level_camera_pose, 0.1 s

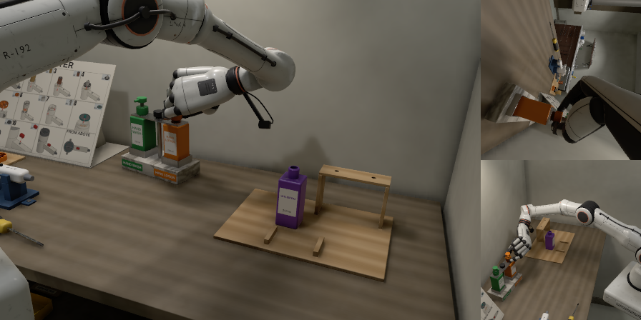R -151 309 1064, -47 50 73, -85 -2 -53, 13, tips 21 42 177, 22 89 178, 10 63 90, -14 60 80, -31 59 73. Base. Camera 1306, 1 37 93, 100 -4 0
R462577516453550573415498447013t500500500i500500500m500500500r500500500l500500500 B500500500

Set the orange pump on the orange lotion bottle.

R462577516454550573415498447010t501500500i500499500l501499500
